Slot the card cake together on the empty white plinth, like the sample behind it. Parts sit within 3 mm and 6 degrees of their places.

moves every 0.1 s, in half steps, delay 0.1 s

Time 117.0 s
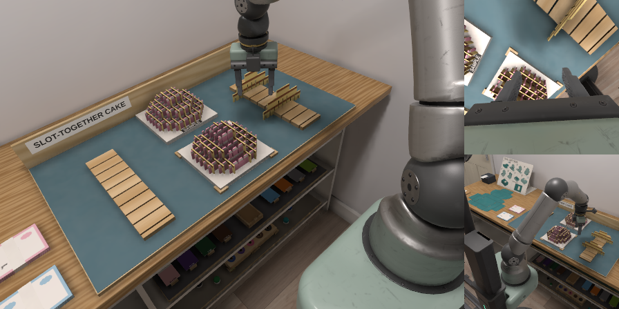C544 R513620432500600500600500496068e566513376

R559512565500438500500e548530541
R558516561500438500500e544532538
R554522557502438500500e542536536
R547524548502448500500
R536524535500460500500
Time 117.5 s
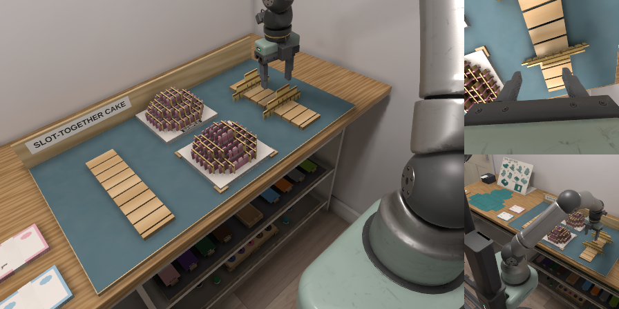C544 R529625449500600500585500552068e579522387

R520516520500474500500
R509508507
hold
R500500500
hold
R500512500
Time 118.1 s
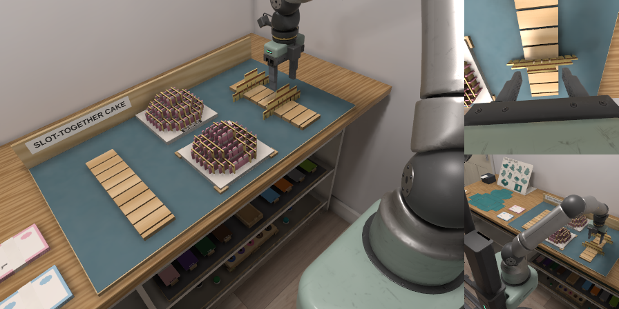C544 R532627452500600500576500565068e583526390

R500536500
R500542500
R500528498
R500512498500500500480
R500504500
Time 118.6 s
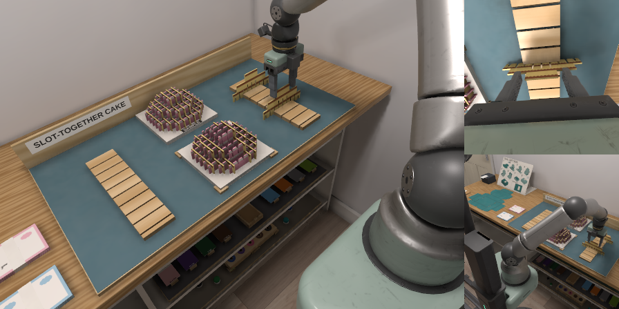C544 R533635452500600500576500565068e582529393

hold
hold
R500484500
R500454500500500500493
R493428493500512500504e501468472
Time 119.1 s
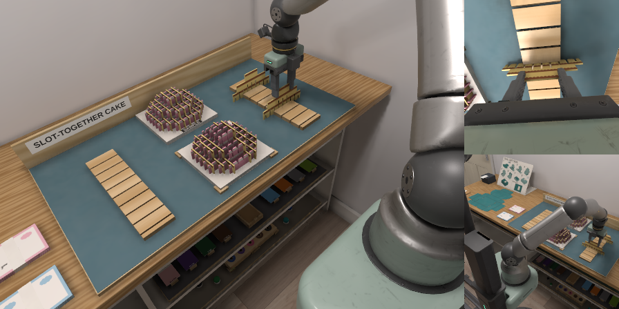C544 R533632452500600500576500565053e582527391

R484418481500536500500e490458461
R473422467500554500500e475452452
R459434452500558500500e467452447
R448446441500558500500e463458449
R443456435498558500500
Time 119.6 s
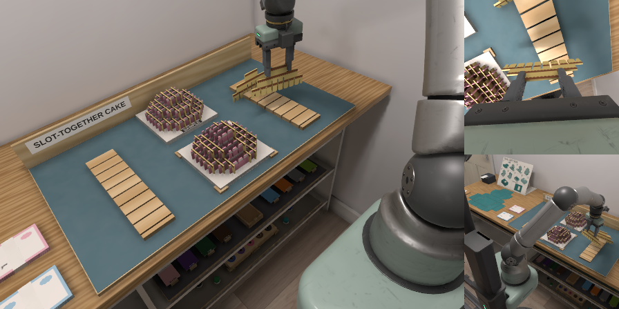C544 R527614445500600500594500534053e578516381

R441466433498558500500
R439476432500558500500
R435482430500558500500
R435488428500560500500
R435496430500558500500
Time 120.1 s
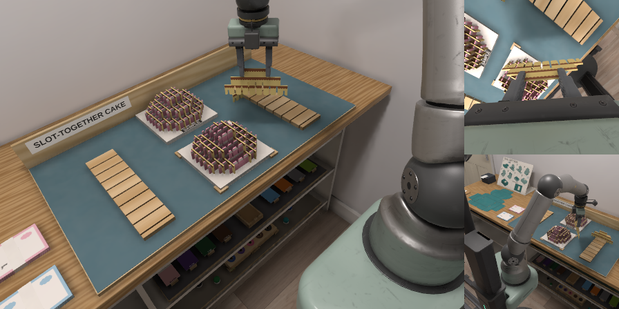C544 R510605426500600500598500478053e567508367

R433502430500558500500e470492479
R437512436498556500500
R444520445500550502500
R458526460500538502500
R476528478500522500500
